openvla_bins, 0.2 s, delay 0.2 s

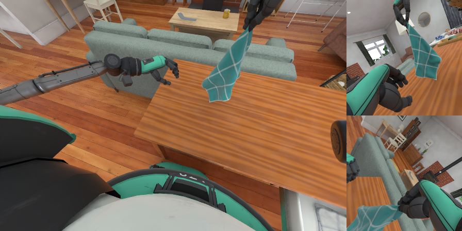R 206 -245 308, 6 25 97, -35 -90 25, 0, tips 15 42 125, 23 49 125, 5 47 125, -12 47 122, -27 49 109. L -5 -156 491, 60 35 72, -72 64 29, 29, tips 15 -25 125, 21 -68 126, 4 -69 125, -13 -69 121, -28 -71 109. Base. Head 15 54. Camera 1276, -3 -48 -87

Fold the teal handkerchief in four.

127 131 126 124 116 107 0 128 128 128 128 128 128 128 128 128 128 128 128 128 128 128 129 128 128 113 132 116 75 128 128 128 128 128 128 128 128 128 128 128 128 128 128 128 128 128 128 128 128
